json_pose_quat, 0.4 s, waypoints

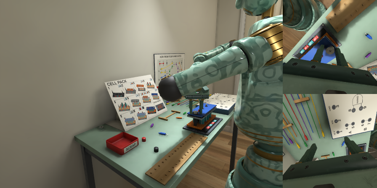R 417 -299 154, 0 1 -100, -99 12 0, 92. L 321 74 105, 0 0 -100, 88 48 0, 38. Base. Camera 99 856 388, 57 -79 -22, -82 -58 -5
{"right": {"position": [0.417, -0.299, 0.154], "rotation": [0.004, -0.663, 0.749, 0.001], "gripper": 0.092}, "left": {"position": [0.321, 0.074, 0.105], "rotation": [0.000, -0.512, -0.859, 0.001], "gripper": 0.038}, "base": [0.000, 0.000, 0.000]}

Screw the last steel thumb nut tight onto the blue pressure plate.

{"left": {"position": [0.325, 0.076, 0.132], "rotation": [-0.003, -0.484, -0.875, 0.002]}}
